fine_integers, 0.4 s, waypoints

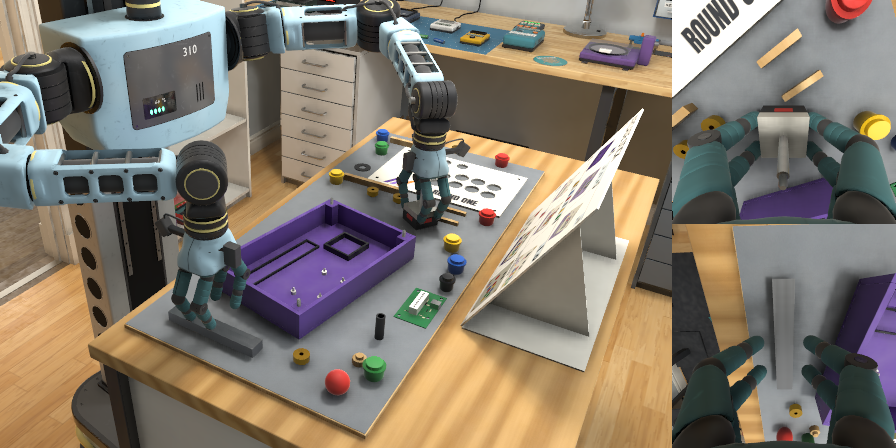R 470 -239 63, 0 0 -100, -15 99 0, 40, tips 19 -28 131, 19 28 131, -19 28 131, -19 -28 131. L 523 252 42, 0 -1 -100, 90 -44 1, 43, tips 19 29 130, 19 -30 131, -19 -30 131, -19 30 131. Base. Camera 1082 -743 679, -52 68 -52, 78 63 3
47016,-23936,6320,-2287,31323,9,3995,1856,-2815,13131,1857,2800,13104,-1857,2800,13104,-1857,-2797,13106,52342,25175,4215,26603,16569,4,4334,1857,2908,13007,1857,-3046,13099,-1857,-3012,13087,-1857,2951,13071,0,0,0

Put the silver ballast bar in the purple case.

47004,-23937,6328,-2289,31320,10,4024,1856,-2785,13124,1857,2769,13129,-1857,2770,13129,-1857,-2766,13130,52183,24763,5961,26534,16688,-13,2834,1857,-210,11721,1857,1737,10502,-1857,1763,10496,-1857,-1753,10495,3,10,1
